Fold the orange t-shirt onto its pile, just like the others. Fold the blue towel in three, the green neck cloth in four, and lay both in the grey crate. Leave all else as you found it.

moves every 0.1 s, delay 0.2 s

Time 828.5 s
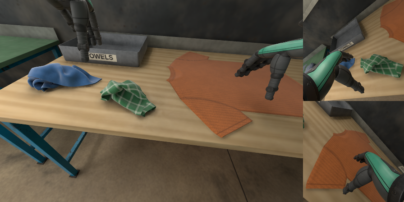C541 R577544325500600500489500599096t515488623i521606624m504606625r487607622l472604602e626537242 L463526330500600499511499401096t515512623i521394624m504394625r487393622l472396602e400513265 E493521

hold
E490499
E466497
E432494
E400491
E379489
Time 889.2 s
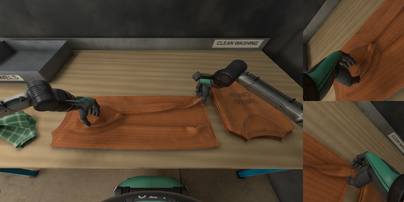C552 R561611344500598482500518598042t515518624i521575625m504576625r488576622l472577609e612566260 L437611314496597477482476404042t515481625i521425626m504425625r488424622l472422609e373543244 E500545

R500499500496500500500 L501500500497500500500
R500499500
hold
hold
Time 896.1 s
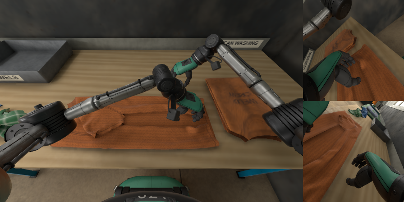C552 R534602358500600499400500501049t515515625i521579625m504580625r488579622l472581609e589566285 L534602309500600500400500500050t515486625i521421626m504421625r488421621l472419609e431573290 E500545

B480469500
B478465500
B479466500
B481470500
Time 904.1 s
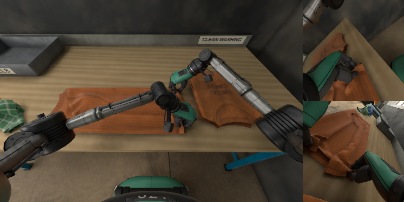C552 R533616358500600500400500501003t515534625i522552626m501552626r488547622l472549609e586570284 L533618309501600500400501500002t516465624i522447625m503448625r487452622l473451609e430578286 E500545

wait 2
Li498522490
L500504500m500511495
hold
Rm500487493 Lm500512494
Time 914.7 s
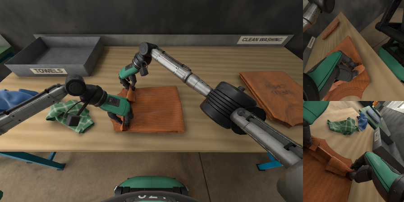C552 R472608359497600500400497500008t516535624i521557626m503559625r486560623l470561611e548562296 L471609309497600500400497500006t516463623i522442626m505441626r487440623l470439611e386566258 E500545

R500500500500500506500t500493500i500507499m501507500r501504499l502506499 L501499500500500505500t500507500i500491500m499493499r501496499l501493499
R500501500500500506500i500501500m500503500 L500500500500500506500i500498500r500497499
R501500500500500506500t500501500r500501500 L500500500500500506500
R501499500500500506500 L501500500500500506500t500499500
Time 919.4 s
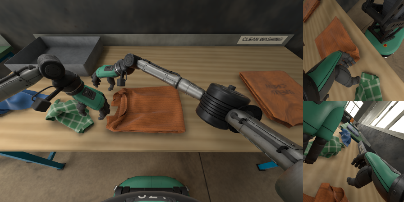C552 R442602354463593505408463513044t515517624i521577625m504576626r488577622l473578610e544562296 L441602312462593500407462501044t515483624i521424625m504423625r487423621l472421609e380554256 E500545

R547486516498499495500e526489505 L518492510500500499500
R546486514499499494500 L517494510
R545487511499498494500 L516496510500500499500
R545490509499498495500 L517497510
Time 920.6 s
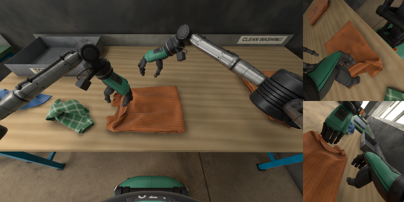C552 R503591364482598501402482506044t515517624i521577625m504576626r488577622l473578610e581552295 L466600327466594500406466501044t515483624i521424625m504423625r487423621l472421609e400565279 E500545

R537500499500497498500 L514511510
R530500499500498498500 L508512506
R524500499499498498500 L503512504
R520502498 L501513502
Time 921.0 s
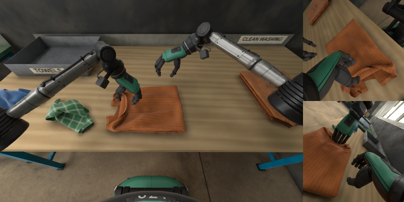C552 R519591364484599501401484502044t515517624i521577625m504576626r488577622l473578610e587551292 L473604332466594500406466501044t515483624i521424625m504423625r487423621l472421609e406566282 E500545

R516502496 L500513501
R512503497 L499510500
R508502498 L498506500
R506502499 L495503500500500501500
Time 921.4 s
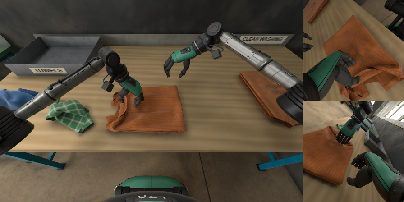C552 R529592363486599500401486501044t515517624i521577625m504576626r488577622l473578610e591551290 L474609333466594500406466500044t515483624i521424625m504423625r487423621l472421609e407568282 E500545

R504502500 L492501500e495495499
R504501500 L488500500500500501500
R503501500 L484499500
R502501499 L482500500500500501500
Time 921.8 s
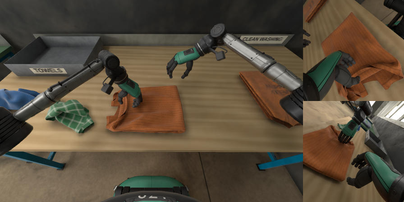C552 R532593363486599500401486501044t515517624i521577625m504576626r488577622l473578610e592552289 L472611333465594500406465501044t515483624i521424625m504423625r487423621l472421609e406568281 E500545

R501501499 L482500500
R501500500 L482500500500500501500
R501500500 L482500500500500502500
L484501500
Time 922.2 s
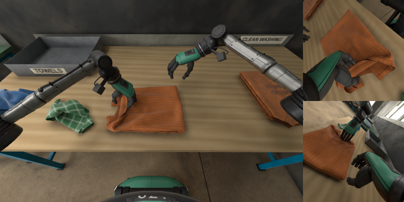C552 R533594363486599500401486501044t515517624i521577625m504576626r488577622l473578610e593552289 L465611334464593500407464500044t515483624i521424625m504423625r487423621l472421609e401566279 E500545

R500500500 L485501500
L484501500
L484500500
L484501499
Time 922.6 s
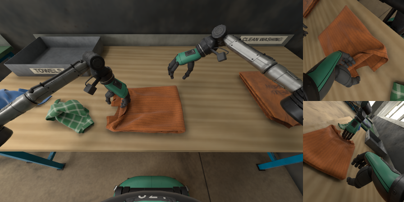C552 R533594363486599500401486501044t515517624i521577625m504576626r488577622l473578610e593552289 L458612334462593500407462501044t515483624i521424625m504423625r487423621l472421609e398565276 E500545

L484501499
L486501500
L487500500
L488498500
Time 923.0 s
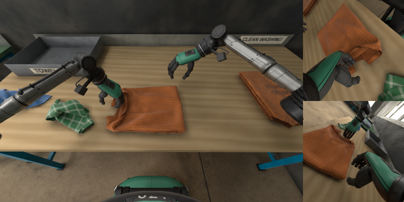C552 R533594363486599500401486501044t515517624i521577625m504576626r488577622l473578610e593552289 L451612334462593500407462501044t515483624i521424625m504423625r487423621l472421609e394564273 E500545

L488495500
L489490500
L490486500
L490482500
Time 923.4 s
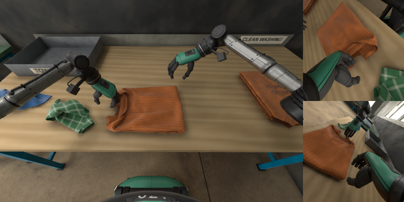C552 R533594363486599500401486501044t515517624i521577625m504576626r488577622l473578610e593552289 L445611334462593500407462500044t515483624i521424625m504423625r487423621l472421609e391563271 E500545

L492482500
L495489499
L498496499
hold
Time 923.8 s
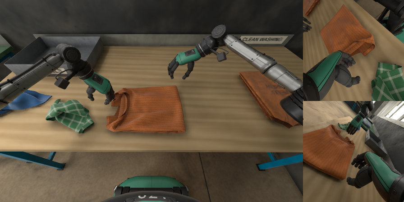C552 R533594363486599500401486501044t515517624i521577625m504576626r488577622l473578610e593552289 L441604334462593500407462501044t515483624i521424625m504423625r487423621l472421609e389559270 E500545

hold
hold
hold
R499500501500501500500t500495500i500505500m500505500r500505500l500506500 L501498500501497499500t500505500i500495500m500495500r500495500l501495500
R498500502 L502496501501493498500
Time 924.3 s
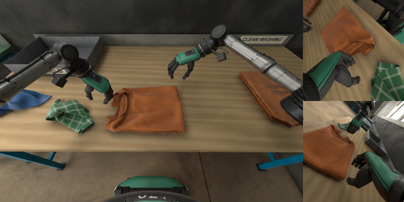C552 R533594363486599500401486501044t515517624i521577625m504576626r488577622l473578610e593552289 L440604334462593500407462501044t515483624i521424625m504423625r487423621l472421609e389559270 E500545

R497500502500501500500 L502495500501491498500
R497500503499501500500 L503494500501491498500l500499500
R497500503499501500500 L503494500501490498500
R497500503499502501500 L503494500501489497500
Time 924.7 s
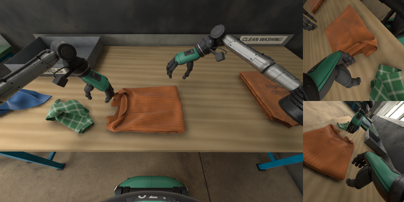C552 R532594364486599500401486502053t515513624i521581625m504581626r488581622l473584610e592552290 L441602334465593498407465490053t515487624i521419625m504419625r487419621l473416609e388559269 E500545

R496500504 L503494499502488497500
R496500504500502500500 L504493499502487497500
R495500503500502500500 L504493500501486497500
R495500503499502500500 L505494500501486497500
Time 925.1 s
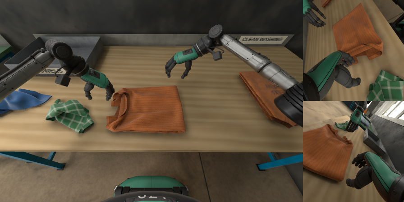C552 R530594366485599499401485505053t515513624i521581625m504581626r488582622l473584610e590552291 L443600334469595494409469474054t515488624i521419625m504419625r487419621l473416609e387559267 E500545

R495501504 L505494499502486497500
R495501505499502500500 L505494499502485497500
R495500504 L506493499502485496500
R495500504499502500500 L506494500502484496500e495495495
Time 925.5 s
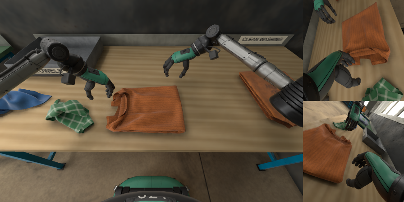C552 R528595367485599498401485508053t515513624i521581625m504581626r488582622l473584610e587552292 L446597333476597490417474451054t515488624i521419625m504418625r487419621l473416609e385558264 E500545

R495501504499502501500 L507495499502484497500
R495501504499502501500 L507495499502483497500
R494501504499502500500 L507496499502483496500
R493500504499503500500 L507497499502483496500
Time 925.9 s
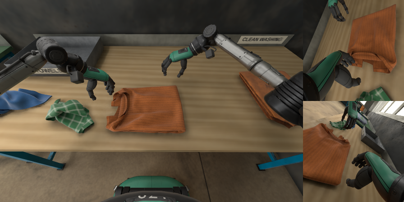C552 R526595369484599496402484511053t515513624i521581625m504581626r488582622l473584610e585552293 L449595333483598488428479434054t515488624i521419625m504418625r487419621l473416609e384557263 E500545

R494501503 L508498499503483496500
R494501503499502500500 L508499498503482496500
R493501503499502500500 L509499498503482497500
R493501503499503501500 L509499498504482499500
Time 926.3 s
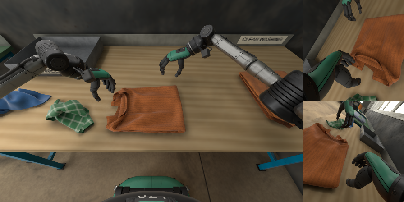C552 R523595371484599495402485514054t515513624i521581625m504581626r488582622l473584610e582552295 L452594333492599488447486416054t515488624i521419625m504418625r487419621l473416609e383557261 E500545

R494501503 L510500498504482499500
R494501502500502500500 L511500498504482499500
R493500502500502500500 L511500498504482499500
R493501502499502500500 L511500497504482499500
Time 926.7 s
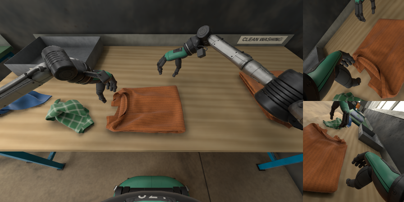C552 R520596372483598495403484518054t515513624i521581625m504581626r488582622l473584610e579552296 L457593332497600493475493403054t515488624i521419625m504418625r487419621l473416609e385560262 E500545

R493501503499502500500 L511501497504482500500
R493501503499502500500 L511501498504482500500
R493501502500502500500 L512501498504483499500
R494501502500503500500 L512501497504483499500
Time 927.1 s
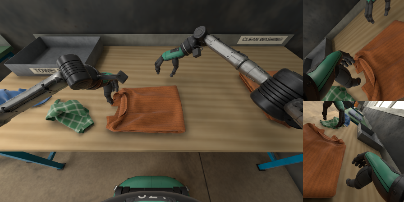C552 R517596373483598494403484521054t515513624i521581625m504581626r488582622l473584610e578552296 L461594331499600498499498400054t515488624i521419625m504418625r487419621l473416609e388564265 E500545

R494501502e498497501 L512502497504483499500
R493501502499502501500 L513501497504483499500
R493500502 L513502497504483500500
R493501501500502500500 L512503497503484500500
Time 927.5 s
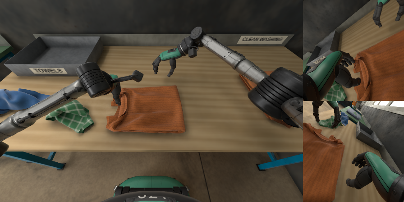C552 R514597374482598494404484524054t515513624i521581625m504581626r488582622l473584610e576552297 L466594331501600505525504403054t515488624i521419625m504418625r487419621l473416609e396570269 E500545

R494501501500502500500 L512503498503485499500e522507513
R494501501499502500500 L513502498503486499500e517496518
R495500501 L514502497503487499500e506469530
R495500501500501500500 L511503498502488499500e501450535
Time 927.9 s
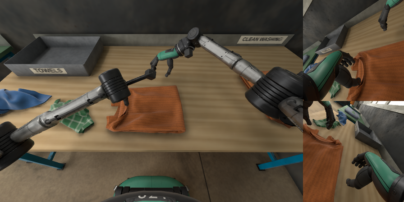C552 R511598375482598493405484528054t515513624i521581625m504581626r488582622l473584610e574552298 L473595330500599511550509414054t515488624i521419625m504418625r487419621l473416609e407574277 E500545

R495501501500501500500 L508503499502488500500e504448532
R495501501500502500500 L509503497502488500500e513453529
R495501501 L510503497502488499500e517461524
R496501500500501500500 L510503498502488499500e520468520
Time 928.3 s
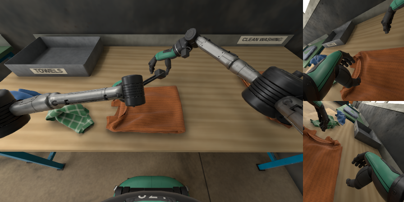C552 R509598375481598493406484529054t515513624i521581625m504581626r488582622l473584610e572552298 L477597329498599515563513423054t515488624i521419625m504418625r487418621l473416609e408559288 E500545

R496500500499501500500 L510502498502489499500e522473516
R495500500499501501500 L509502498502489499500e522480512
R495500500500501501500 L509503498502490499500e521484510
R496501500500501500500 L509503498501491500500e519488508
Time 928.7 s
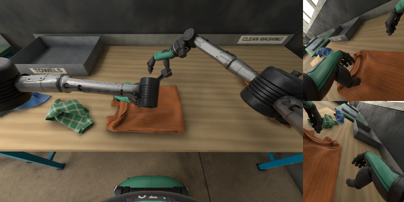C552 R507598376481598492406484531054t515513624i521581625m504581626r488582622l473584610e571552298 L480598328497598519575515436054t515488624i521419625m504418625r487418621l473416609e417544297 E500545

R497501500 L507502498501494500500e515491506
R498499500500501500500 Le507495502
R500500500 L500501500500499500500
hold
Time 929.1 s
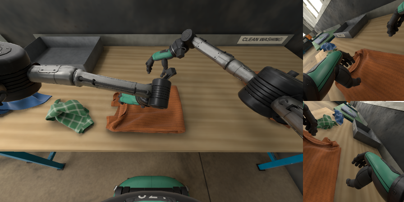C552 R505599376481598492407484532054t515513624i521581625m504581626r488582622l473584610e570552298 L483600328495598521582516445054t515488624i521419625m504418625r487418621l473416609e425538300 E500545

hold
B500499501
B499494504
B497487509
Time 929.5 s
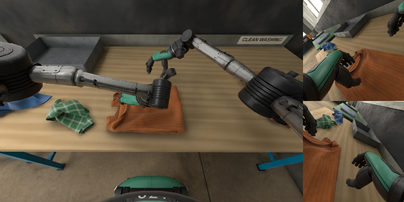C552 R506599376481598492407484533054t515513624i521581625m504581626r488582622l473584610e570552298 L483600328495598520583516446054t515488624i521419625m504418625r487418621l473416609e425539301 E500545

B495480513
B494473518
B492467523
B491461527
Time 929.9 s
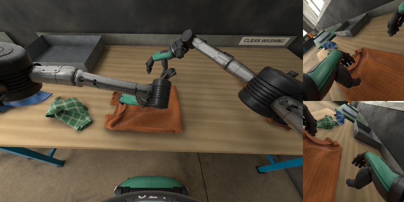C552 R506599376481598492407484533054t515513624i521581625m504581626r488582622l473584610e570552298 L484600328495598520583516446054t515488624i521419625m504418625r487418621l473416609e425539301 E500545

L501499499 B491456530
B490452532
B489449535
B489446537
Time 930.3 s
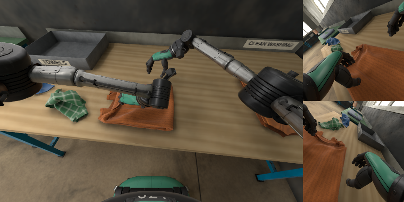C552 R506599376481598492407484533054t515513624i521581625m504581626r488582622l473584610e571552298 L484600328495598520583516446054t515488624i521419625m504418625r487418621l473416609e426539301 E500545

B488444538
B488444538
B489445537
B489446536
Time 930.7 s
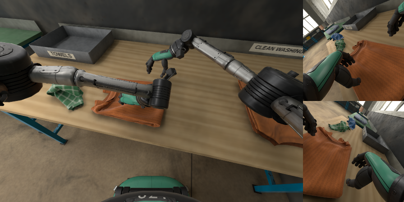C552 R506599376481598492407484533054t515513624i521581625m504581626r488582622l473584610e569552298 L483600328495598520583516446054t515488624i521419625m504418625r487418621l473416609e424539303 E500545

B489448535
B490452533
B490456530
B491461527
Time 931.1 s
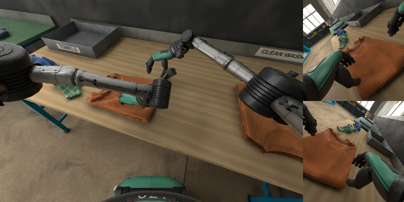C552 R505599376480598492407484533054t515513624i521581625m504581626r488582622l473584610e568552298 L483600328495598520583516446054t515488624i521419625m504418625r487418621l473416609e423539302 E500545

B493467523
B494474518
B495480513
B497487508
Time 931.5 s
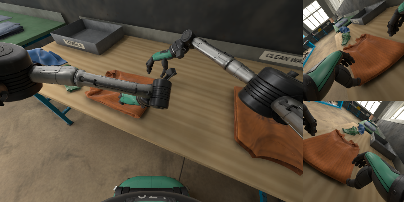C552 R505599376480598492407484533054t515513624i521581625m504581626r488582622l473584610e569552299 L483600328494598521583516446054t515488624i521419625m504418625r487418621l473416609e424539302 E500545

B499495504
hold
hold
hold
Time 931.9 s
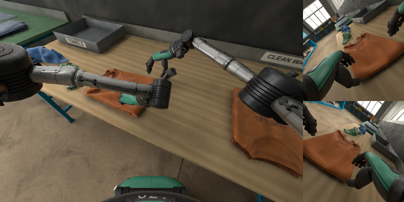C552 R505599376480598492407484533054t515513624i521581625m504581626r488582622l473584610e570552299 L483600328494598521583516446054t515488624i521419625m504418625r487418621l473416609e425539301 E500545

hold
hold
hold
hold
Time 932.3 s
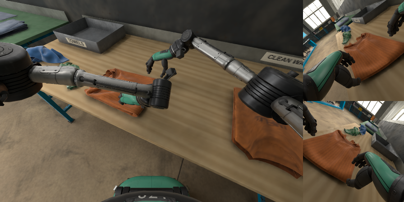C552 R505599376480598492407484533054t515513624i521581625m504581626r488582622l473584610e570552298 L483600328495598520583516446054t515488624i521419625m504418625r487418621l473416609e425539301 E500545

R500510500 L500510500e503498501
R501519500 L501519500e507497502
R502523500 L502522501e507502502
R501521500 L502521501e505507501
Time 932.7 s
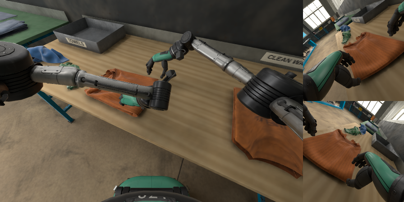C552 R506603376481598492407484533054t515513624i521581625m504581626r488582622l473584610e569554298 L484604328495598520583516446054t515488624i521419625m504418625r487418621l473416609e427538301 E500545

R501514500 L500513500
R500504500 L500504500
hold
hold
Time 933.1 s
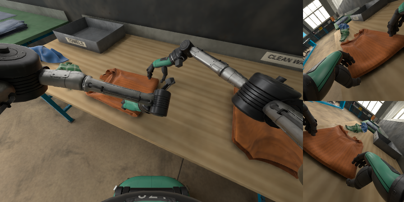C552 R506609376480598492407484533054t515513624i521581625m504581626r488582622l473584610e567556298 L484610328494598520583516446054t515488624i521419625m504418625r487418621l473416609e428540301 E500545

R500501500 L500500500
R499506500 L498506500
R497512500 L496513501
R496516500 L496516501
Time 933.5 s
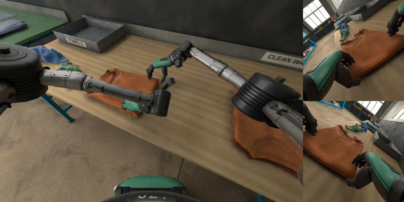C552 R506610376480598492407484533054t515513624i521581625m504581626r488582622l473584610e567556298 L484610328495598521583516446054t515488624i521419625m504418625r487418621l473416609e428540301 E500545

R497515501 L496516501
R498510501 L498510501
R499506500 L499505500
R500505499500499499500 L500503500
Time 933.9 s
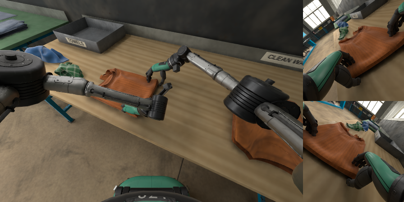C552 R505616377480598492407484533053t515513624i521581625m504581625r488582622l473584610e563558298 L482617329494598520583516446054t515488624i521419625m504418625r487418621l473416609e428543301 E500545

Rm500501500 L500503501
R500504500 L500503501499500500500r500499500
Lm500500501
Lt500501501
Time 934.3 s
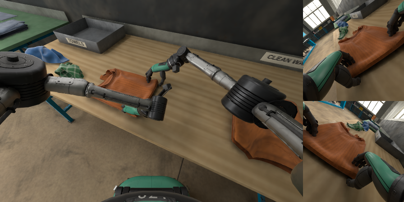C552 R504616377481598493407484532054t515512624i521581625m504581625r488582622l473584610e561558298 L482617329495598520583516446053t515487624i521419625m504418625r487418621l473416609e428544301 E500545

Rt500500501m500501501
Lt500502501
hold
Rm500502501
Lt500503500m501501500
Rt500502500i500497500m500498500r500497500l500499500 Lt500499500i500503500m500504500r500503500l500503500
R500504500t500504500i500495500m500495500r500495500l500497499 Lt500496500i500505500m500506500r500505500l500505500
R501503500i500495500m500495500r500495500 Li500505500r500505500l500505500
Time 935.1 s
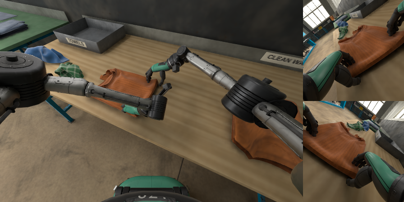C552 R504616377481598492407484532054t515513625i521581625m504581626r488581622l473584610e561557299 L482617329495598520583515446053t515487625i521419625m504419626r487418621l473416609e428544301 E500545

Ri500495500m500495500r500495500l500497500 L499503500i500505500m500506500r500505500l500505500
Rt500505500i500495500m500495500r500495500l500494500 Lt500495500i500505500m500506500r500505500l500505500
Ri500495500m500495500r500495500 Li500505500m500506499r500505500l500505500
Rt500505500i500495500m500495500r500495500l500495500 L499502500t500495499i500505500m500506499r500505500l500505500
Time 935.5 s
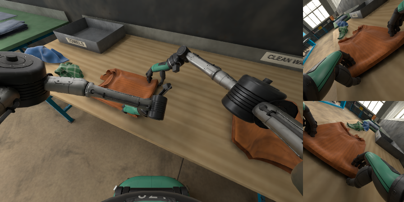C552 R504616377481598492407484532046t515515625i521575625m504577625r488575622l473580609e562557298 L482617329495598520583515446045t515485625i521425625m504424626r487424621l473423609e428544301 E500545

Rt500505500i500495500m500495500r500495500l500495500 Lt500494500i500505500m500506500r500505500l500505500
Rt500505500i500494500m500495500r500495500l500495500 L500502500t500495500i500505500r500505500l500505500
R501503499t500506500i500494500m500495500r500495500l500495500 L501502500t500495500i500505500m500505500r500505500l500505500
Rt500506500i500494500m500494500r500495500l500495500 L501503500t500494500i500505500m500506500r500505500l500505500
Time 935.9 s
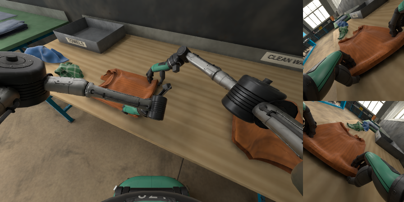C552 R504616377481598492407484532036t515520625i521570626m504574626r488568622l473572609e562558298 L482617329494598520583516446034t515480625i521431625m504430626r488430622l472430609e428544301 E500545

Rt500507500i500493500r500495500l500495500 Lt500494500i500506500m500506500r500505500l500505500
R502504500t500507499i500493499m500494499r500495500l500495500 Lt500494500i500506500m500501500r500505500l500505500
Rt500507499i500492499m500494499r500495500l500495500 L501503499t500493500i500507500r500506500l500505500
Rt500507499i500491499r500495500l500495500 Lt500493499i500507499r500506500l500505500
